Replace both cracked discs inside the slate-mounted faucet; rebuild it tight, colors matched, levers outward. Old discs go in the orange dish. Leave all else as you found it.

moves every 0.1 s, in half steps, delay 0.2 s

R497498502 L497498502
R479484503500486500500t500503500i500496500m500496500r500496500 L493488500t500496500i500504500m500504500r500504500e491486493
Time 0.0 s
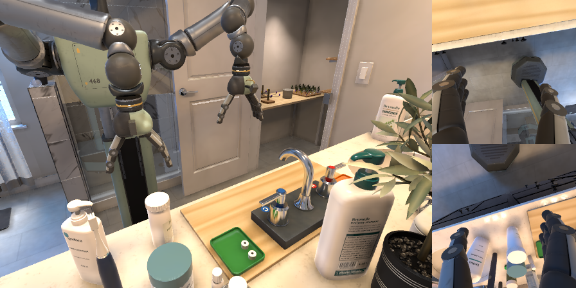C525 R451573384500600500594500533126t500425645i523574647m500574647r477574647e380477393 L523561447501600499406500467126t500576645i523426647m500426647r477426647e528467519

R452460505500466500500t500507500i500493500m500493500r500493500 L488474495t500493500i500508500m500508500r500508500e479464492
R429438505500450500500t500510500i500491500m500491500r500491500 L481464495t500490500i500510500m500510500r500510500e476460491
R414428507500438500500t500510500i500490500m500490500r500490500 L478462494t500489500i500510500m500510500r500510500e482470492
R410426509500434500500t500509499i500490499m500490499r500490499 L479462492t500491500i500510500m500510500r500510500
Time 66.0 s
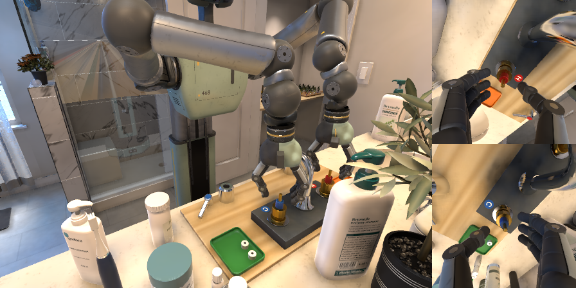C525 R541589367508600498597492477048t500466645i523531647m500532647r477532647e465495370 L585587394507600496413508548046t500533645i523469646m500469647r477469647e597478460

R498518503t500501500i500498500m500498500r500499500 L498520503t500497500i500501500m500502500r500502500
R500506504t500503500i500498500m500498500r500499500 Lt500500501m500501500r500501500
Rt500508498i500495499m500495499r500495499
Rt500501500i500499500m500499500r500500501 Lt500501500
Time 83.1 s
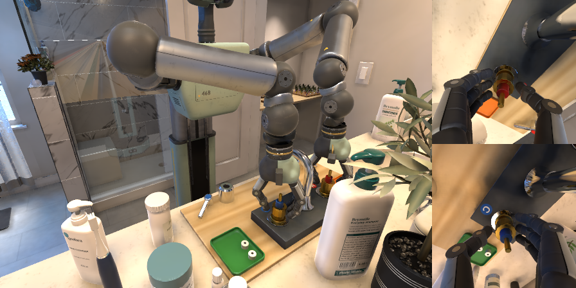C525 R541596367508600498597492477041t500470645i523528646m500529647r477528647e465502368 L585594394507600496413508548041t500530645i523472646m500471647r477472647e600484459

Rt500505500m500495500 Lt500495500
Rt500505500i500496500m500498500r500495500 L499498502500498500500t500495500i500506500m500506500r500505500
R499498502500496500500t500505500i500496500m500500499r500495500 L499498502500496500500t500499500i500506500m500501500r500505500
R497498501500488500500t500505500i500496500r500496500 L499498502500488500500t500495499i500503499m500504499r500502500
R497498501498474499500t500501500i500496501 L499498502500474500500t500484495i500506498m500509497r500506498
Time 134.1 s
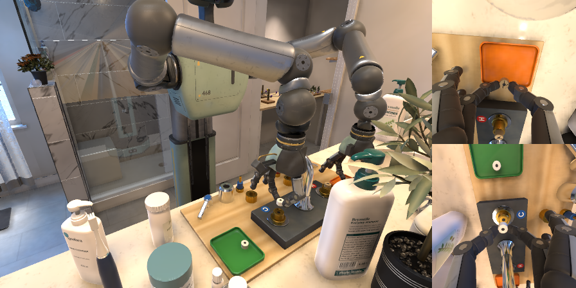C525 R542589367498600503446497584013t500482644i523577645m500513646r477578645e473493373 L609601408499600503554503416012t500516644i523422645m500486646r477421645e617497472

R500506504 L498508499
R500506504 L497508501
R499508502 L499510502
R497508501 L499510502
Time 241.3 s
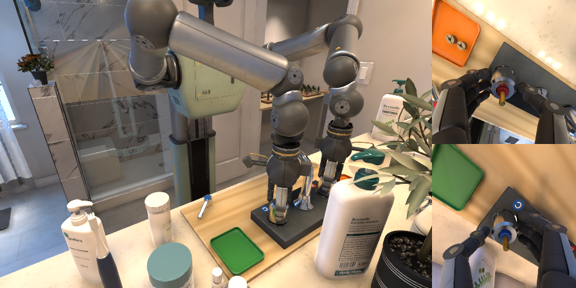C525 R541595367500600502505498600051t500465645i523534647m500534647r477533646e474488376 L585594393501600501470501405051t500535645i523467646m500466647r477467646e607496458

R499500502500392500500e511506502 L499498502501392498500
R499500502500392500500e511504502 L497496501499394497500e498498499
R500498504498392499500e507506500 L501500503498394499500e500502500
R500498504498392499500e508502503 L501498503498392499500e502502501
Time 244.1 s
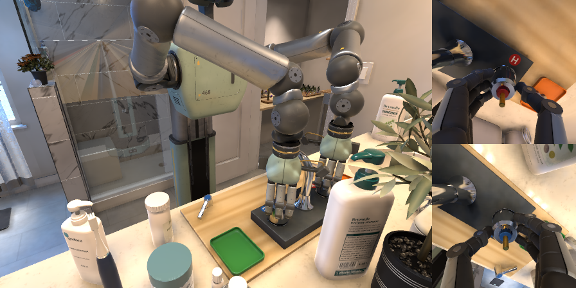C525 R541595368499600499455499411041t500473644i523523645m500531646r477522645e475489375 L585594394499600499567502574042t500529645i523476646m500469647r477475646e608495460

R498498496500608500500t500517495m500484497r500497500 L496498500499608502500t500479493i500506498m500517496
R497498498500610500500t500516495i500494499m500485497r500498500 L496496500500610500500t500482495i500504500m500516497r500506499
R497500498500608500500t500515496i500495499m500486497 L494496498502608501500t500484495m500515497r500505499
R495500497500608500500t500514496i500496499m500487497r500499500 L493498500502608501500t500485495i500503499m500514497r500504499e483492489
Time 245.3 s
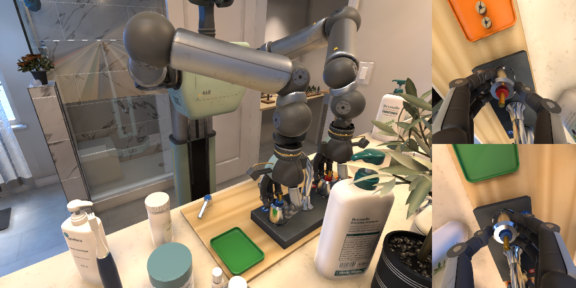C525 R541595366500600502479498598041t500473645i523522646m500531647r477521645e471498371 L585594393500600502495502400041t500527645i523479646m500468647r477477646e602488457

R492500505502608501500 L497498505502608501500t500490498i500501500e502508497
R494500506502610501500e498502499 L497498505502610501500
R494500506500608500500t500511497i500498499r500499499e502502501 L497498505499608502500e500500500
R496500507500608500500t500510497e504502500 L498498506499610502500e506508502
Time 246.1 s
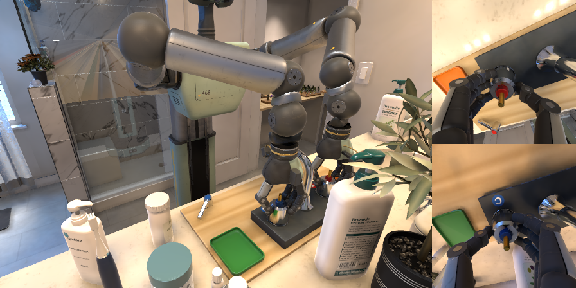C525 R540595367501600500599499515041t500473645i523523646m500532647r477521645e470499370 L584594394502600500401502512041t500527645i523479646m500468647r477477646e602487459

R500500504500522500500 L501498503500522500500
Lt500492498m500510498
Li500500499
hold
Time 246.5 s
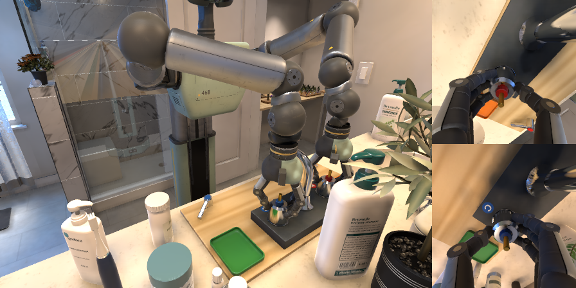C525 R540595367501600500597498476041t500473645i523523646m500532647r477522645e470498370 L584594394502600499412502548042t500528645i523479646m500468647r477477646e601485459

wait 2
L502498501t500491497i500501500m500511497r500502499
Lt500490497
hold
L501498503t500488497i500501500m500511498
Li500502500r500502500
Rt500505499i500498500m500494499 Lt500494499i500501500m500506499r500501500
Rt500501500i500499500m500499500r500500501 Lt500501500i500499500m500501500r500501500
Rt500499500i500501500m500501500r500501500 Lm500499500r500499500
R501498503500498500500r500501500 L501498503500498500500t500501500
R499498502500492500500t500499500i500502500m500501500r500502500 L501498503500492500500i500498500m500499500r500498500
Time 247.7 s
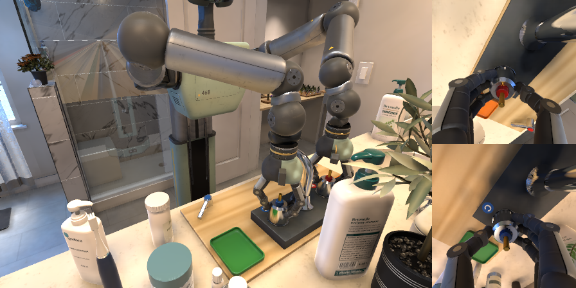C525 R540595367501600500597498476043t500471645i523523646m500533647r477522646e470498370 L585594394502600499412502548044t500530645i523478646m500468647r477477646e601485459

R499498502500484500500t500499500i500502500m500501500r500502500 L501500503500484500500t500501500i500498500m500499500r500498500
R499500502500460500500t500495500i500505500m500505500r500506500 L499500502500460500500t500505500i500494500m500495500r500494500
R499500502500424500500t500493500i500508500r500508501e509482508 L497498501500424500500t500506500i500491501r500492501
R500498500498400499500t500495500r500508501 L497498501498400499500i500492501m500498500
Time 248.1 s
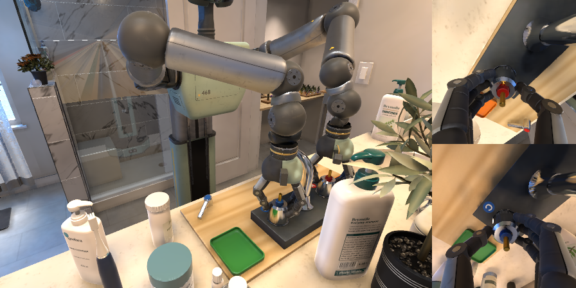C525 R540596367501600500600499493047t500470645i523526646m500535647r477525645e470498370 L585594394501600499406501533048t500532645i523476646m500466647r477474646e602486459

R500496500498392499500i500505500m500500499 L499498502499392497500t500502500i500494501m500501500r500495501
R499498502500392500500m500498499e515478514 L500498500501392498500i500497500
R500498500499390502500r500502500 L498500499500392500500m500503500
R500498500498392499500m500498500 L500500500498394499500
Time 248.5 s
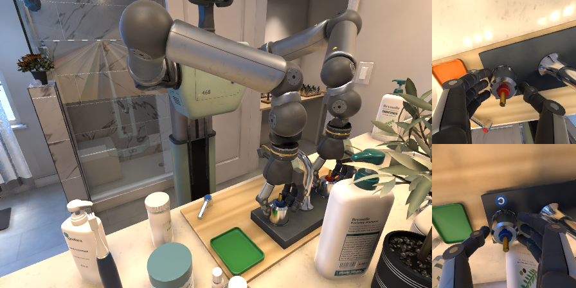C525 R541596367501600501576498565054t500465645i523533646m500536646r477532646e471492373 L585594394502600501410502456053t500535645i523467647m500464647r477467647e605492458

R500498500498392499500m500498500 L499498502499392497500
R499498502500392500500e515490510 L499498502501392498500e504520493
R501498503500392500500e513498506 L499498502500392500500e499504494
R501498503500392500500m500499500e511502502 L499498502498390499500
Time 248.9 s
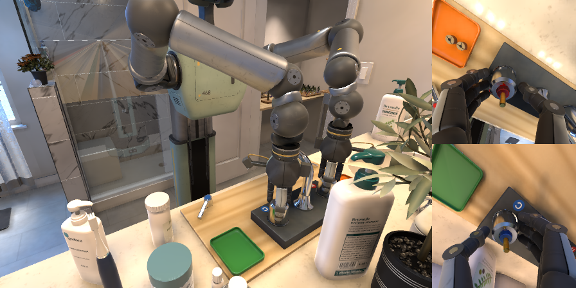C525 R541595367500600502505498600052t500465645i523533646m500535646r477533646e474488375 L585594394501600502469502405051t500535645i523467646m500466647r477467647e607497458

R499498502498392499500e509506501 L501498503499392497500e499502497
R501498503498392499500 L501500503500392500500e499504497
R500500504500392500500e510502504 L499498502500392500500e498500499
R500498504500392500500e509506501 L501498503501392498500e500504500
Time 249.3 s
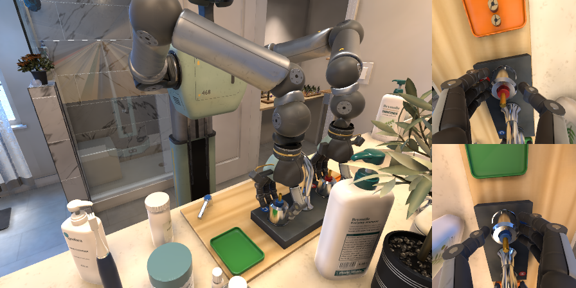C525 R541595367499600501430499571051t500465645i523533646m500534646r477533646e475487376 L585594394499600502549502413051t500535645i523467646m500466647r477467647e608497459

R498500503498390499500e506508499 L501498503499392497500e502506501
R499498502498392499500e504504500 L498498503498392499500e503504502
R498498503500394500500e506502502 L498498503500392500500
R498498503499394502500e506500502 L500498504500392500500e502502501
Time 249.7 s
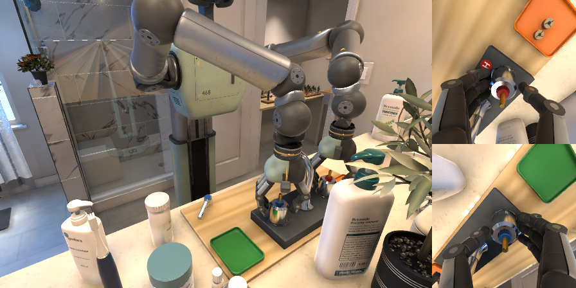C525 R541596367499600500400499498051t500465645i523533646m500534646r477533646e475488376 L585594394498600500597502476051t500535645i523467646m500466647r477467647e609497460

R498498503498392499500e504500500 L500500504500392500500
R498498503498390499500e499504497 L498498503501392498500e500500500
R496498502500392500500 L497498505501392498500e498502496
R496500502500392500500 L496498502499392497500e500502500
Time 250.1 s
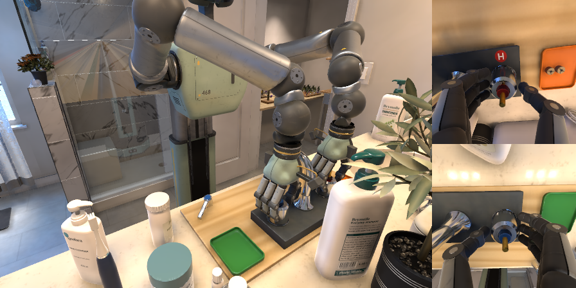C525 R541595367499600499433498426051t500465645i523533646m500534646r477533646e475487376 L586594394498600500584502554051t500535645i523467646m500466647r477467647e610498461

R496498502498390499500 L498498503498390499500e498502496
R498498503500414500500e506488509 L498498503500414500500
R498498503500460500500 L498498503500460500500
R499500502500490500500 L497500501500490500500
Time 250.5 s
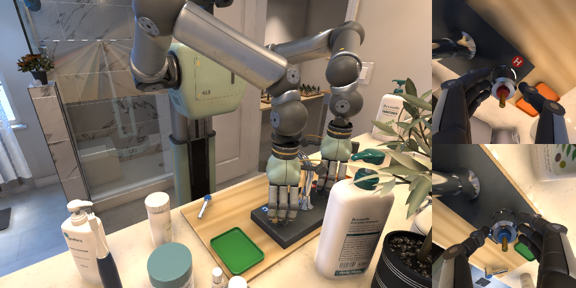C525 R541595368500600499502499400051t500465645i523533646m500534646r477533646e476483379 L585594394499600499524502597051t500535645i523467646m500466647r477467647e610498461

hold
hold
hold
hold
L498498503
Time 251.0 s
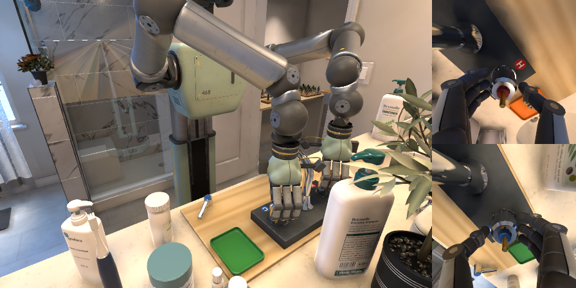C525 R541596368500600499506499400051t500465645i523533646m500534646r477533646e476483379 L585594394499600499520501598051t500535645i523467646m500466647r477467647e610499461

L496498502
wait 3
Rt500503500i500497500m500497500r500497500 Lt500496499i500503500m500504499r500504499
R499498502500502500500t500507500i500494500m500493500r500493500 Lt500493499i500507500m500508499r500508499
Rt500510500i500491500m500490500r500490500 L499498502500502500500t500490500i500510500m500511500r500511500
R499498502500502500500t500512500i500489500m500501500r500489500 L499498502500504500500t500489500i500511500m500499500r500511500
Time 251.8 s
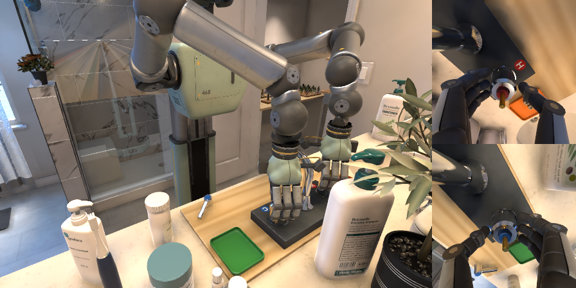C525 R541596367500600499506499400049t500466645i523532646m500533646r477532646e476483379 L585594394499600499520501598048t500534645i523468646m500468647r477469647e610499461

R498498503500510500500t500504499i500499500m500498499r500499500 L500498504500512500500t500497500i500501500m500503500r500501500
R499498502500526500500t500514496i500497499m500491498r500497499 L499500502500526500500t500486495i500503498m500510497r500503498
R498500499500560500500t500523491i500492497m500482496r500493497 L500500500500560500500t500478491i500507497m500517495r500509496
R498498499500592500500t500525489i500490496m500481495r500490496 L500498500500592500500t500483494i500506498m500515496r500507497e489482495
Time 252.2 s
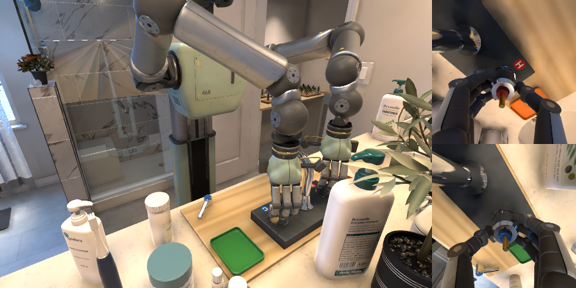C525 R541595368500600499500499400043t500472645i523524646m500533647r477524646e476484378 L585594395499600499527502596043t500529645i523477646m500468647r477476647e610498461

R498498499500608500500t500528489i500488497m500477495r500489497 L498498499499606502500t500481493i500505499m500517496r500508498
R499498497500612500500t500527489m500477494 L498498499499610502500t500478492i500504499m500519496r500509498e481472493
R497498498500610500500r500492498 L497498498500608500500t500476490i500505498m500520495r500511497
R497498498500610500500m500477494 L497498498500610500500
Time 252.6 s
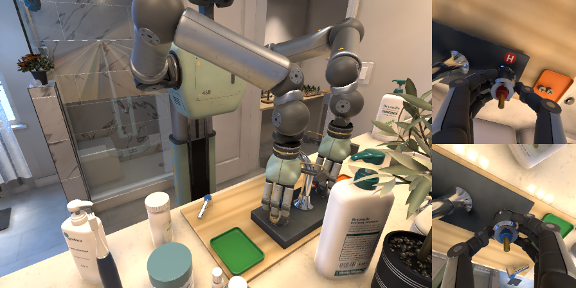C525 R541596368499600499436499423040t500474644i523522645m500532647r477520645e475490375 L585594395498600499581502558040t500527644i523481645m500469647r477478645e608493461

R495498497500610500500 L495498497500612500500t500473489i500508498m500523494r500513496
R494498498500610500500 L494498498500612500500e484490488
R494498498500610500500 L494498498500610500500
R494498498500610500500e495522492 L493498500501608503500e492504490
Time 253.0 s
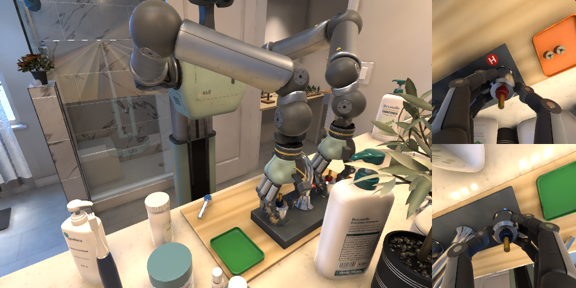C525 R542596367498600500400498495040t500474644i523521646m500532647r477520645e474496372 L586594394499600501598501479040t500527644i523482644m500469647r477478646e604489459

R493498500500610500500e497506498 L491498499501610503500
R493498500500610500500e497504498 L492498502500610500500e494504491
R492498502500610500500e497500498 L491498504500610500500e498510492
R492498502500608500500e495504497 L491498504502608501500e495506492
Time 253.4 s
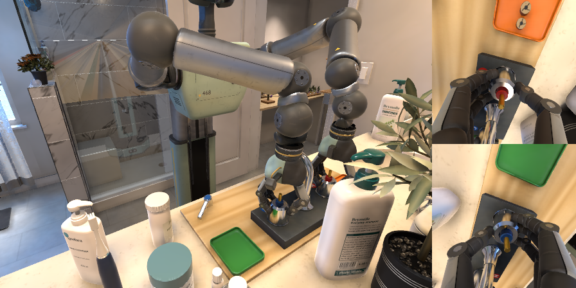C525 R542596367499600501429498570040t500474644i523521646m500532647r477520645e472498371 L586594393499600502551502414040t500527644i523482645m500469647r477478646e602488458

R491498504500608500500e497504498 L491498504502610501500e497506493
R492498505500610500500e497504498 L491498506499610502500e496500495
R492498505500610500500e497508498 L491498506501610503500e498502496
R494498506500606500500e498502499 L493498507502606501500e496502495
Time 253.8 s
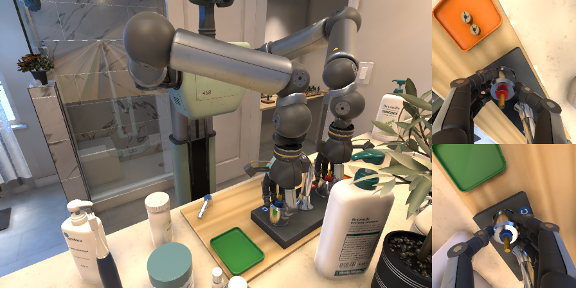C525 R541596366500600502502498600040t500474644i523521646m500532647r477520645e471498371 L585594393501600502472502404040t500527644i523482645m500469647r477478646e602488458

R494498506500580500500 L493498507502580501500e499506497
R495498504500550500500 L496498507500552500500e504510498
R497498505500538500500 L496498507500540500500
R497498505500536500500 L496498507502536501500
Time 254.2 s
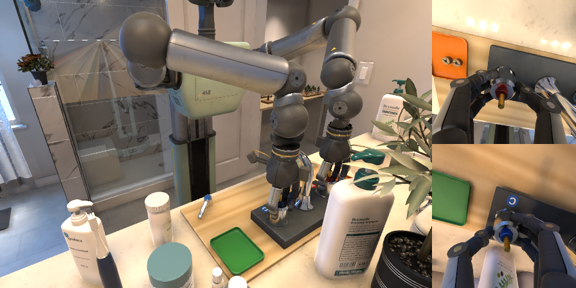C525 R541596366501600501565499576040t500474644i523522646m500532647r477520645e470499370 L585594393502600501418502443040t500526644i523482645m500469647r477478646e602488458

R497498505500536500500e505496503 L496498507502536501500
R497498505500536500500e506486506 L497498508500536500500
R497498505500536500500 L497498508500536500500e501506498
R497498505500538500500 L497498508502536501500e507514497
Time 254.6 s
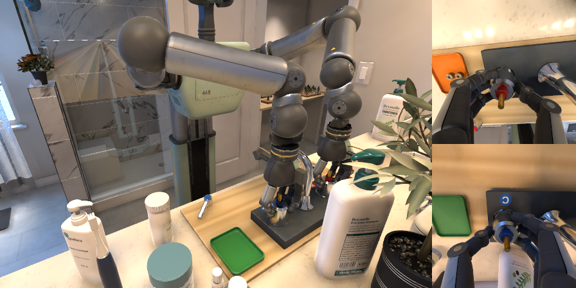C525 R540596366501600501583498556040t500474644i523522646m500532647r477520645e470498370 L584594393502600500405502468040t500526644i523482645m500469647r477478646e602487458

R498498506500538500500 L498498506502536501500e504508498
R500498504500536500500 L498498506500536500500
R500496504500526500500 L498498506500528500500
R500498504500518500500e505496503 L498498506500518500500
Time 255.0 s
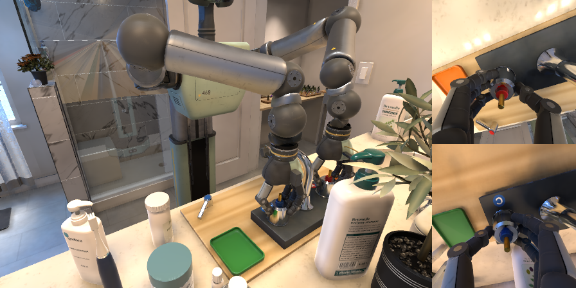C525 R540596367502600501595498531040t500474644i523521646m500532647r477520645e469500370 L584594393502600500400502495040t500526644i523482645m500469647r477478646e602488458

R499498502500498500500e504502500 L501498503500498500500t500474490m500524493r500511497
hold
L499498502500498500500
hold
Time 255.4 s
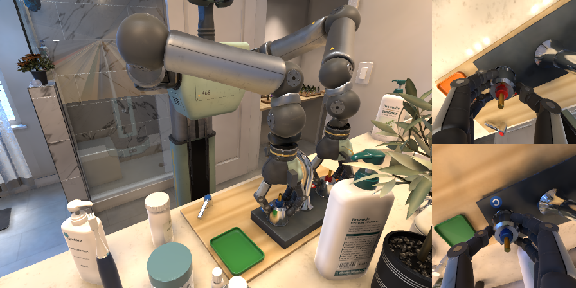C525 R540596367502600501596498527041t500474644i523521646m500532647r477520645e469500370 L584594393502600500400502500040t500526644i523482645m500469647r477478646e602487458

hold
L500498504500518500500
L500498504500532500500
L500498504500538500500
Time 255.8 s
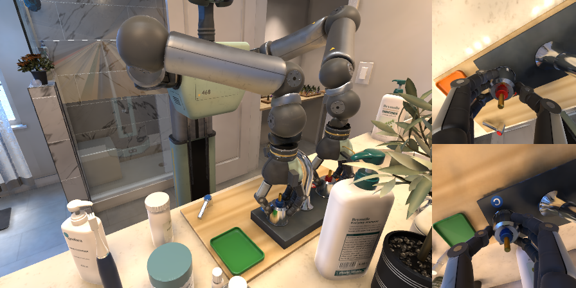C525 R540596367502600501596498526041t500474644i523521646m500532647r477520645e469500370 L584594394502600499400502504040t500526644i523482645m500469647r477479646e602487458

R499498502500500500500 L499498502500492500500
Li500509497r500508498
Rm500475493r500493498
hold
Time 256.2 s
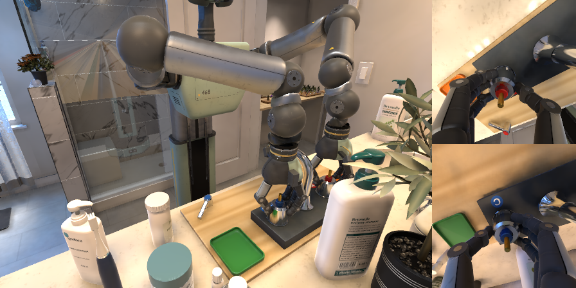C525 R540596367502600501596498527041t500474644i523521646m500532647r477520645e469500370 L584594394502600500400502506040t500526644i523481645m500468647r477479646e602487458

hold
L499498502500508500500
L499498502500518500500
L499498502500522500500
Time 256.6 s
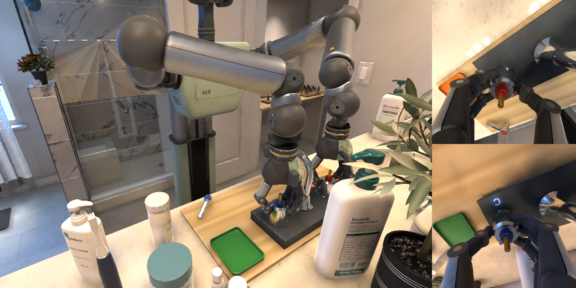C525 R540596367502600501596498527041t500474644i523521646m500532647r477520645e469500370 L584594394502600500400502510040t500527644i523481645m500468647r477479646e602487458

L500498500500520500500
L500498500500514500500
hold
hold
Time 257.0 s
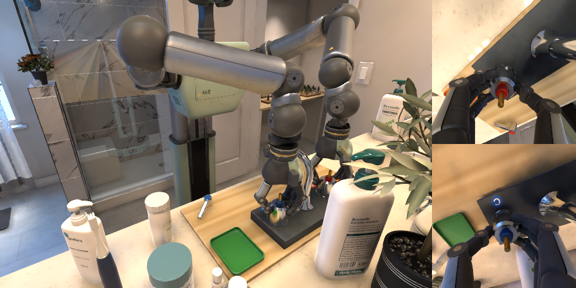C525 R540596367502600501596498527041t500474644i523521646m500532647r477520645e469500370 L584594394502600500402502522040t500526644i523480645m500469647r477481646e602486458

L499498502500500500500
hold
hold
hold
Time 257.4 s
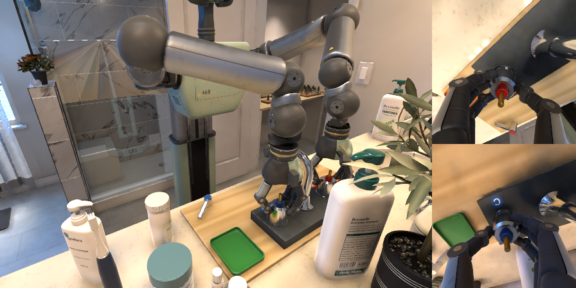C525 R540596367502600501596498527041t500474644i523521646m500532647r477520645e469500370 L584594394502600500402502521040t500526644i523480645m500469647r477481646e602486458

L499498502500500500500
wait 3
Rt500525490i500491497m500479495r500494499 Lt500475491i500510497m500521495r500505498
Rt500513497i500495499m500488498r500497500 L500498500500506500500t500488497i500505499m500512498r500503499
Rt500499500i500499500m500499500r500500499 L498498499497508501500t500501500i500500501m500501500r500501500
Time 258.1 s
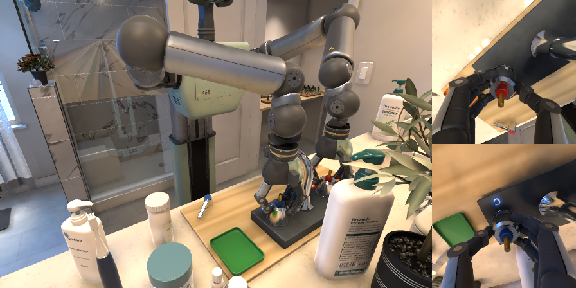C525 R540596367502600501596498527041t500474644i523521646m500532647r477520645e469500369 L584594394502600500402502520040t500526644i523480645m500469647r477481646e602486458

R499498502500504500500i500501500m500501500r500500499 L498500499497508501500i500499500m500499500r500499500
Rr500501500
Rt500500499i500501500m500501500r500501500 Lt500500499i500499500m500499500r500498500
R499500502500502500500t500499500i500502500m500501500r500502500 Lt500501500i500498500m500499500r500497500
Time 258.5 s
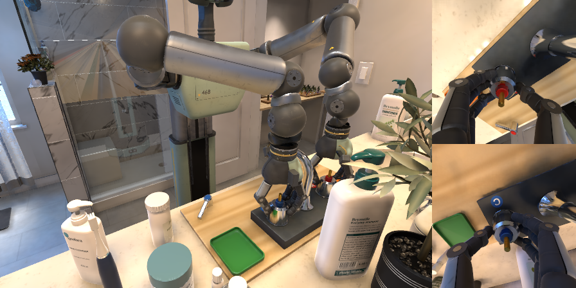C525 R540596367502600501597498526045t500471645i523522646m500534647r477521645e469500369 L584594394502600499403502523044t500529644i523478646m500467647r477481646e602486459

Rt500495500i500507500m500505500r500507500 L498498499500504500500t500505500i500493500m500495499r500491500
Rt500493500i500512500r500513501 Lt500508501i500488501r500485501
R499498502500502500500i500512500 Lt500506501i500489501r500483501
Rt500497501i500506501m500500499r500506501e505492503 Lt500503500i500494500m500499500r500491500
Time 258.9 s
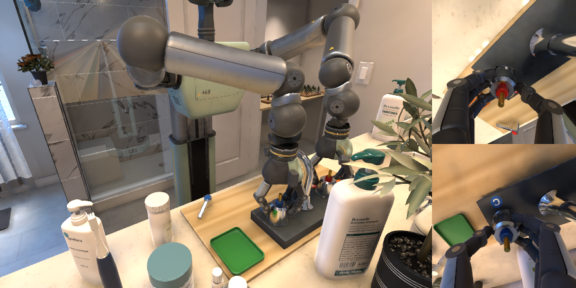C525 R540596367502600501597498525050t500469644i523526646m500537647r477525645e469500370 L584594394502600499403502525049t500531644i523474646m500464647r477476646e602486458

Ri500501500m500498499 Li500499500m500502500r500498500
Ri500499500 Lm500503500
Rm500497500 Lm500503500
Lm500503500r500501500
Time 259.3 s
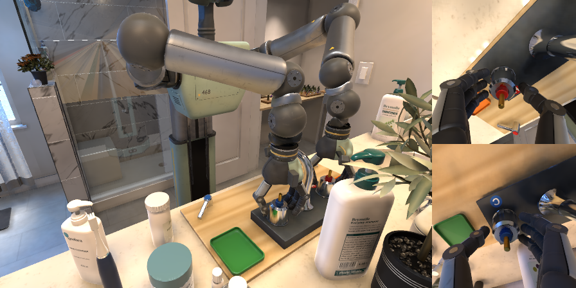C525 R540596367502600501597498524055t500465645i523534646m500537646r477534646e469499370 L584594394502600499403502525054t500535644i523466646m500463646r477465647e602486458

R497492501m500497500 L499494502
R498456503e500466512 L499466502
R498418503500498500500e496436521 L499436502
R491406506500490500500e489436521 L499426509500496500500
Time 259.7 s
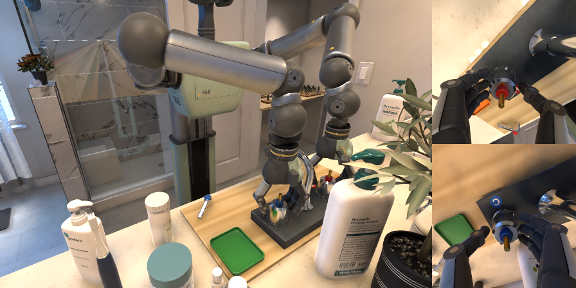C525 R540594367501600501597498524052t500465645i523534646m500535646r477534647e469496371 L584593394502600499403502525052t500535644i523467646m500466646r477466647e602484459

R482420510501476498500e481460511 L499432516502490501500
R467454515506452499500e468482501 L501448524502478504500
R455488519507430497500e460492496 L503466533503466507500
R444506521508414495500e452494493 L505484548505454508500
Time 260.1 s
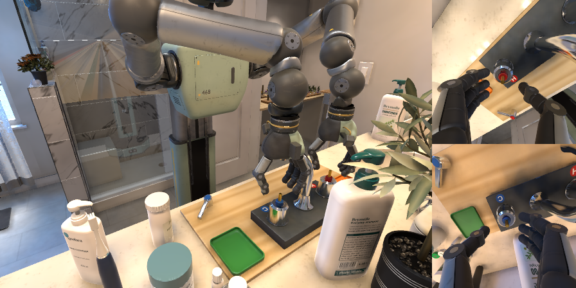C525 R538577368502600502593497537051t500465645i523534646m500534646r477534647e463486373 L584579396501600499402501520051t500535644i523467646m500466646r477466647e602477465

R440510523509408494500e449496494 L503498562506442509500
R438512527507406493500e448498495 L504508571508434510500
R440516528508404491500e450500497 L505516577511430509500
R438518527509404489500e449502498 L507518578513428509500
